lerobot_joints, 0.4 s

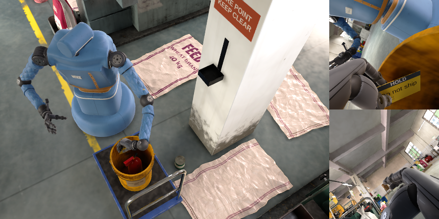R joints 22 43 -34 120 -130 -15 -124, 551 -99 695, 26 97 4, 89 -25 39, 96, tips 17 -13 122, 29 106 123, 6 107 125, -18 107 121. L joints 72 41 -49 56 110 -93 -135, 633 295 518, 22 -39 -89, 66 73 -16, 1, tips 17 -36 123, 24 -53 125, 6 -53 124, -13 -50 121. Torso joints 62. Camera 1448 570 2256, -55 0 -83, -4 100 2
{"right_j1.pos": 22.5, "right_j2.pos": 42.8, "right_j3.pos": -34.4, "right_j4.pos": 120.1, "right_j5.pos": -130.4, "right_j6.pos": -14.9, "right_j7.pos": -124.2, "right_grip.pos": 100, "right_thumb_x.pos": 16.8, "right_thumb_y.pos": -12.7, "right_thumb_z.pos": 121.9, "right_index_x.pos": 29.1, "right_index_y.pos": 106.0, "right_index_z.pos": 123.5, "right_middle_x.pos": 5.6, "right_middle_y.pos": 107.0, "right_middle_z.pos": 124.6, "right_ring_x.pos": -18.0, "right_ring_y.pos": 106.8, "right_ring_z.pos": 121.1, "left_j1.pos": 71.8, "left_j2.pos": 40.8, "left_j3.pos": -48.7, "left_j4.pos": 56.0, "left_j5.pos": 109.8, "left_j6.pos": -92.6, "left_j7.pos": -135.3, "left_grip.pos": 1, "left_thumb_x.pos": 16.5, "left_thumb_y.pos": -35.6, "left_thumb_z.pos": 123.2, "left_index_x.pos": 24.0, "left_index_y.pos": -53.3, "left_index_z.pos": 124.8, "left_middle_x.pos": 5.6, "left_middle_y.pos": -52.5, "left_middle_z.pos": 124.1, "left_ring_x.pos": -12.8, "left_ring_y.pos": -50.1, "left_ring_z.pos": 121.0, "t1.pos": 62.2}

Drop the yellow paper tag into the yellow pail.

{"right_j1.pos": 22.5, "right_j2.pos": 42.8, "right_j3.pos": -34.4, "right_j4.pos": 120.1, "right_j5.pos": -130.4, "right_j6.pos": -14.9, "right_j7.pos": -124.2, "right_grip.pos": 100, "right_thumb_x.pos": 16.8, "right_thumb_y.pos": -12.7, "right_thumb_z.pos": 121.9, "right_index_x.pos": 29.1, "right_index_y.pos": 105.9, "right_index_z.pos": 123.5, "right_middle_x.pos": 5.6, "right_middle_y.pos": 107.0, "right_middle_z.pos": 124.6, "right_ring_x.pos": -18.0, "right_ring_y.pos": 106.8, "right_ring_z.pos": 121.1, "left_j1.pos": 72.7, "left_j2.pos": 45.3, "left_j3.pos": -46.0, "left_j4.pos": 66.4, "left_j5.pos": 111.8, "left_j6.pos": -94.3, "left_j7.pos": -126.6, "left_grip.pos": 41, "left_thumb_x.pos": 16.5, "left_thumb_y.pos": -13.5, "left_thumb_z.pos": 123.4, "left_index_x.pos": 26.1, "left_index_y.pos": -75.0, "left_index_z.pos": 124.7, "left_middle_x.pos": 5.6, "left_middle_y.pos": -72.8, "left_middle_z.pos": 124.2, "left_ring_x.pos": -15.5, "left_ring_y.pos": -75.7, "left_ring_z.pos": 121.4, "t1.pos": 62.3}
